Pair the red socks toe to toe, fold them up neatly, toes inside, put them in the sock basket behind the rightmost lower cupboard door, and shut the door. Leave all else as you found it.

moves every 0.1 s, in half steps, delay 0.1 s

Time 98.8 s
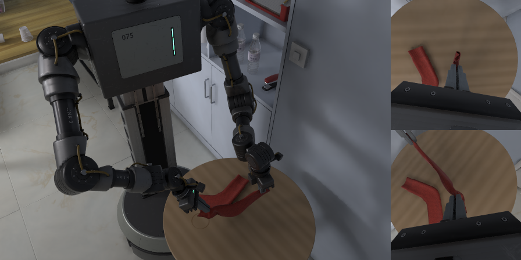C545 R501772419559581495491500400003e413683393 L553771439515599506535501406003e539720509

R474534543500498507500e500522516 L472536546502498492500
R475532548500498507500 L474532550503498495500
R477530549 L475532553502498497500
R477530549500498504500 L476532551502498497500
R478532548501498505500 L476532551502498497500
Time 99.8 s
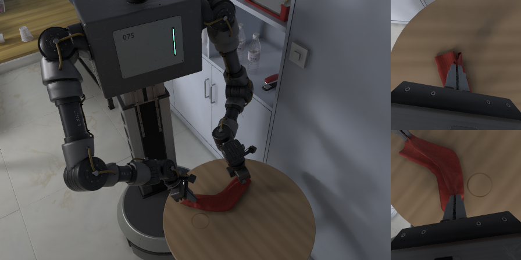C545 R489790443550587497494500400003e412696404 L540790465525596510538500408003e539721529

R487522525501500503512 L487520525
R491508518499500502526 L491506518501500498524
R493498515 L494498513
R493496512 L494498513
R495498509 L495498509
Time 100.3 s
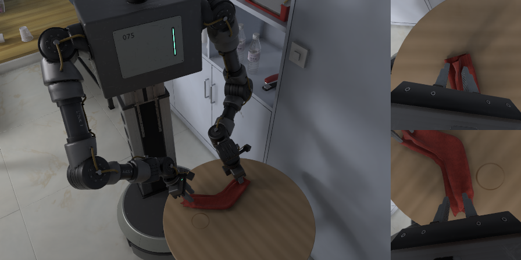C545 R487794449548588497495500400031e413700408 L537794471527596512539500408030e538721532

Re504496498
hold
hold
hold
hold
R498474503500500500505 L498470503500500500504
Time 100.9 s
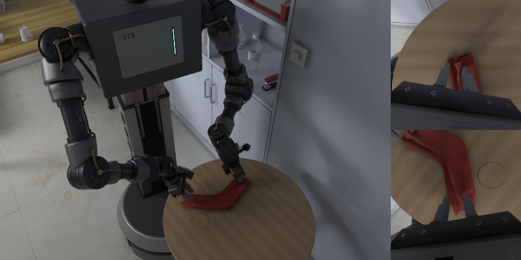C545 R486794449548588497495500400031e413700408 L537794472527596512539500408030e539720533

R494450506500500500510 L494444506500502500506
R486444503e486478473 L487446502498510499500
R475448499e478476470 L477460495498522499500
R449456483e455472463 L468476488499538497500
R425466469 L461488479499550495500
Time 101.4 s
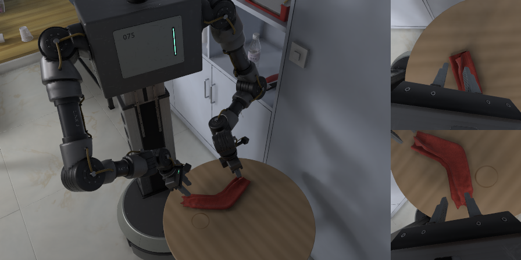C545 R482781450548588497495500400041e406694401 L533783472529595507528499404036e554715528

R413470459e395476469 L457496474497556493500
R408470456 L455498470496558495500
R406472455 L452500471498556496500
R414474457e383470492 L451500473498556496500
R447484475e418486504 L452500471495556497500
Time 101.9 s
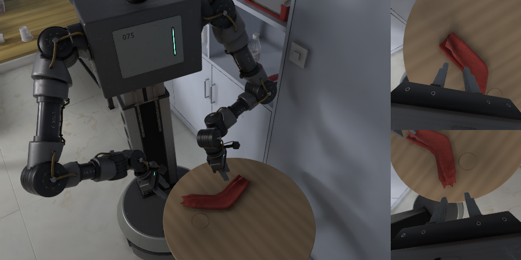C545 R460774440548588497495500400041e384688395 L522782465534594490481496402036e559712518

R480494490 L450498470495558497500
R500500500 L451500473498558496500
L451502473498556496500
L449500472496556495500
L448498473496556495500
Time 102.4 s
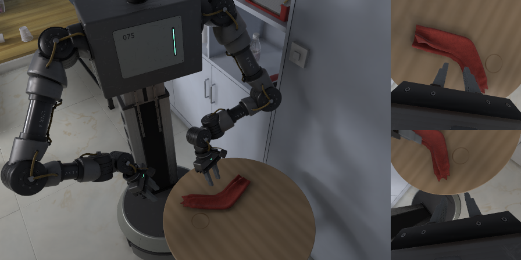C545 R454771437548588497495500400041e374686396 L508782457526591468430495429036e561709501

L448500473496558495500
L447500475498558496500
L448500473498556496500e493488461
L449500476496556495500e493486458
L449500476496556495500e492486460
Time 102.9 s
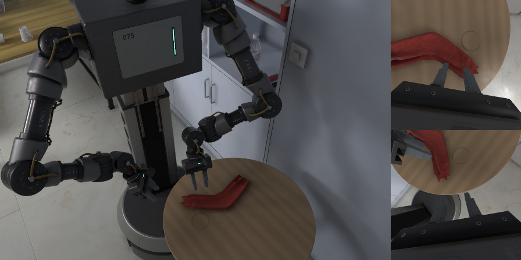C545 R453771437548588497495500400041e374686396 L495782451511589456405497470036e559706491

L451500480498552496500e492490467
L469498486499532497500
L490500497
hold
L500500500499500502500
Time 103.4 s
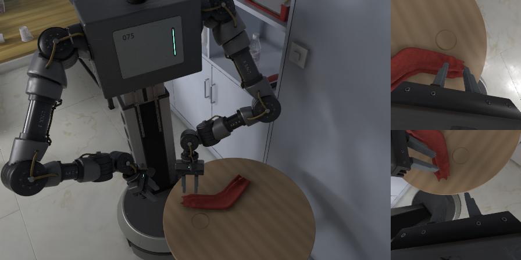C545 R453772437548588497495500400041e374686396 L485782446498588453400500506036e557704483

L500500500
hold
L500504500
L499524497500506500500
L499546497500512500500
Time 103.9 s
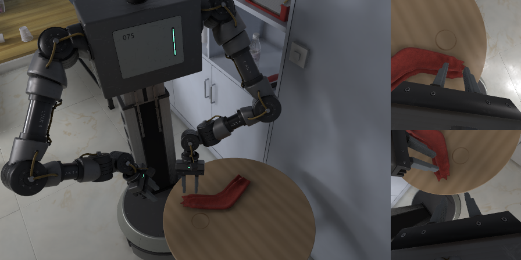C545 R453772437548588497495500400041e374686396 L486783446497588452400500506036e557703483

L499554497500512500500
L499552497500510500500e481506496
L500548500e480508498
R500500500 L500538500500502500491e483510501
L502520501
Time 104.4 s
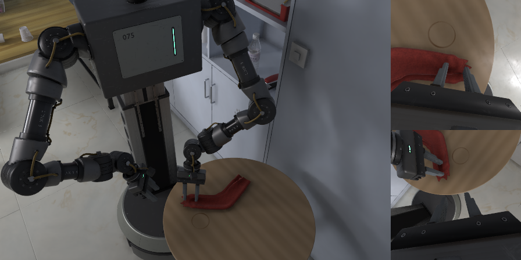C545 R453771437548588497495500400041e374686396 L485796445493588453401500514036e553705483

L507508500500500500490
L510508499502500501490
L512508500502500501490
L512508500501500498490
L512508500501500498492
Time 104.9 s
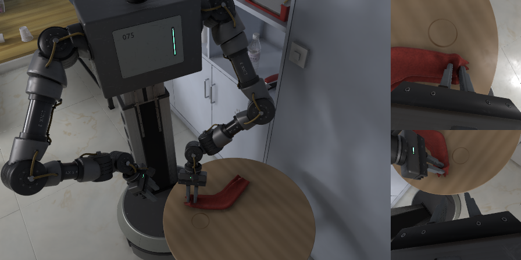C545 R453772437548588497495500400041e374686396 L487798445493588452401500514013e554705483

L512508500502500501494
L512508500
L510508499
L509508501501500498500
L507508500
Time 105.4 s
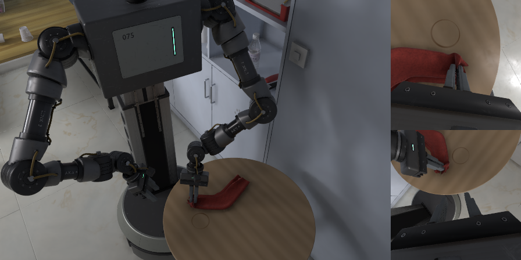C545 R453772437548588497495500400041e374686396 L488798445492588453401499515005e555705484

hold
hold
L512488500501496498500
L521460501501490498500e525486501
L527444498500488500500e536478503
L534444497500488500500e541476509
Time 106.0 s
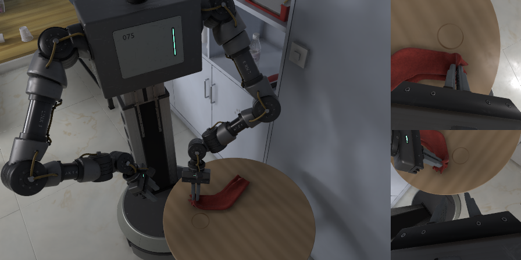C545 R453772437548588497495500400041e374686396 L491792445495588453401500510005e558703484

L547456500500488500500
L556470501500486500500
L561492500500486500500
L558514497500484500500
L545536499498484499500e504502512
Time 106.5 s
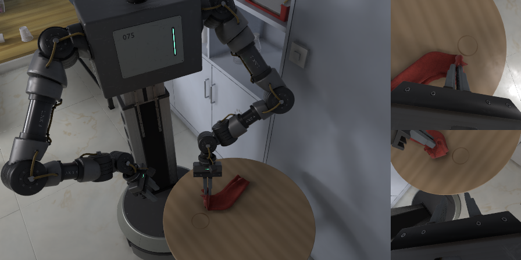C545 R453771437548588497495500400041e374686396 L505785444500588452400499498005e569698489

L531550500498486499508e488512504
L519536500500492500500
L512510503500496500521
L511494502
L511488502
